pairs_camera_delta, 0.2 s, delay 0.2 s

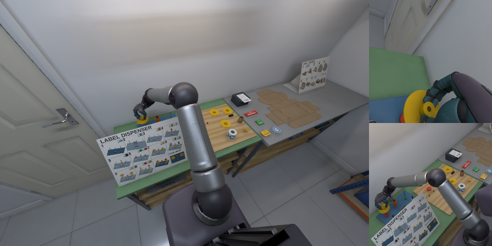R -302 -36 879, 0 67 74, -96 -20 18, 18, tips 15 29 124, 24 62 125, 6 63 125, -10 43 56, -22 42 51. Base. Camera 763, 0 -67 -75

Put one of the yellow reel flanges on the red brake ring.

position x=+0 y=+49 z=+55 grip=-14 thumb thumb_x=+0 thumb_y=+13 thumb_z=-4 index index_x=-1 index_y=-6 index_z=-2 middle middle_x=+0 middle_y=-7 middle_z=-2 ring ring_x=+0 ring_y=-1 ring_z=+1 little little_x=+0 little_y=+0 little_z=+0 | base forward=+0 left=+0 turn_left=+0.0
